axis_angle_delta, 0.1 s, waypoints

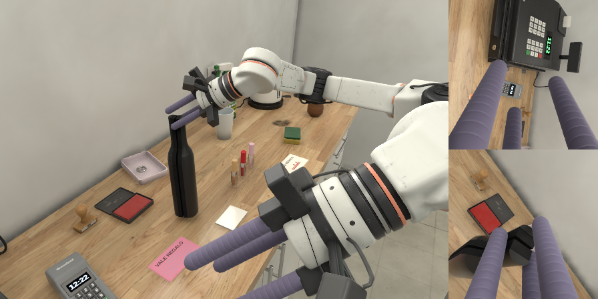R 716 -413 313, 74 -38 -56, 49 -26 83, 32. L 739 130 390, 81 -15 -56, 55 -10 83, 52. Camera 787 349 680, -21 -83 -52, -97 25 0

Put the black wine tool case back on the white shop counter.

right position: -0.2 -2.2 0.0; rotation: -0.09 0.10 0.99 3.4; gripper: 1.4
left position: 0.0 0.0 0.1; rotation: 0.19 0.94 0.28 0.4
